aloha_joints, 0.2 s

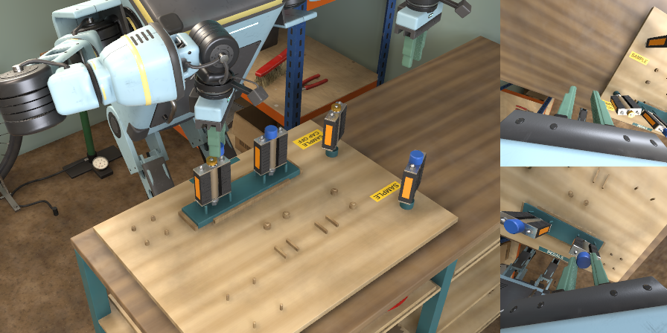R joints 140 48 -90 125 110 -95 37, 390 -186 1022, 0 0 -100, 65 -76 0, 25. L joints 135 60 -81 114 107 -107 -112, 436 299 1058, 0 0 -100, 19 -98 0, 29. Torso joints 379. Base. Camera 1187 -723 1762, -61 47 -64, 61 79 0
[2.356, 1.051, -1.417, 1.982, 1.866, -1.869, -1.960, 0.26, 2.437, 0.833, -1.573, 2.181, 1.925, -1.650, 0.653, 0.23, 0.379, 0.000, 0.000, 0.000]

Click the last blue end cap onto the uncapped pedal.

[2.356, 1.050, -1.417, 1.983, 1.866, -1.870, -1.960, 0.26, 2.434, 0.847, -1.573, 2.201, 1.922, -1.647, 0.659, 0.00, 0.379, 0.000, 0.000, 0.000]
